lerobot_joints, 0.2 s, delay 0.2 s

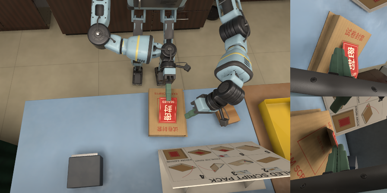R joints 92 10 -90 92 -10 -84 1, 631 18 92, 96 -2 -27, 27 -1 96, 0. L joints 101 12 -54 39 83 -78 -149, 708 98 84, 11 -54 -84, 18 -82 55, 0. Torso joints 390. Base. Camera 983 -119 882, -42 4 -91, 2 100 3
{"right_j1.pos": 92.2, "right_j2.pos": 9.6, "right_j3.pos": -89.6, "right_j4.pos": 92.1, "right_j5.pos": -10.3, "right_j6.pos": -83.8, "right_j7.pos": 1.3, "right_grip.pos": 0, "left_j1.pos": 101.3, "left_j2.pos": 11.5, "left_j3.pos": -54.2, "left_j4.pos": 39.3, "left_j5.pos": 82.9, "left_j6.pos": -78.2, "left_j7.pos": -148.8, "left_grip.pos": 0, "t1.pos": 390.4, "forward.pos": 0.0, "left.pos": 0.0, "turn_left.pos": 0.0}

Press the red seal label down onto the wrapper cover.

{"right_j1.pos": 90.1, "right_j2.pos": 9.7, "right_j3.pos": -89.9, "right_j4.pos": 92.6, "right_j5.pos": -9.9, "right_j6.pos": -84.2, "right_j7.pos": 1.4, "right_grip.pos": 0, "left_j1.pos": 101.3, "left_j2.pos": 11.5, "left_j3.pos": -54.2, "left_j4.pos": 39.3, "left_j5.pos": 82.9, "left_j6.pos": -78.2, "left_j7.pos": -148.7, "left_grip.pos": 0, "t1.pos": 390.4, "forward.pos": -0.1, "left.pos": 0.0, "turn_left.pos": 0.0}
